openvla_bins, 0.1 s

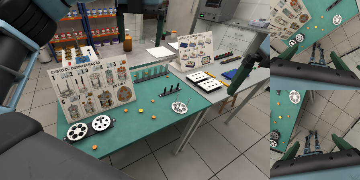R 286 14 260, 0 75 66, 92 26 -30, 110. L 14 -161 373, 0 75 66, 92 26 -30, 110. Base. Head 23 41. Camera 569, 0 -75 -66

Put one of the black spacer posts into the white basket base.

128 128 128 128 128 128 255 128 128 128 128 128 128 255 135 117 135 128 128
